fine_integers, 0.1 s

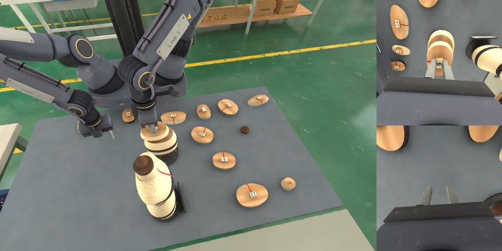R 315 -157 56, 0 0 -100, -16 99 0, 36. L 400 69 205, 0 0 -100, 100 2 0, 17. Base. Camera 761 137 691, -58 9 -81, 17 99 -2
31468,-15736,5646,-2552,31287,17,3607,40006,6897,20521,22016,22370,-37,1689,0,0,0

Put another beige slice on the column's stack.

31475,-15755,5639,-2552,31288,9,3607,40110,7261,20463,22016,22370,-35,0,22,18,5
